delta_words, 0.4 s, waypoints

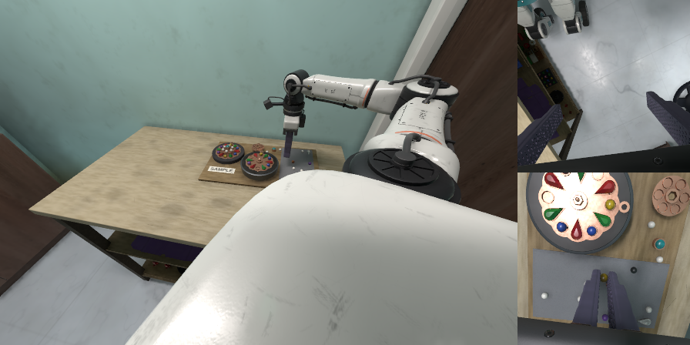R 113 412 559, 0 100 1, 18 -1 98, 12. L -453 28 -183, 0 100 0, -49 0 -87, 128. Base. Head -61 43. Camera 483, 0 68 73, 100 0 0

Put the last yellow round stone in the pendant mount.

R left 100 up 11 near 61 ccw 1 close 3 L right 0 B500500500
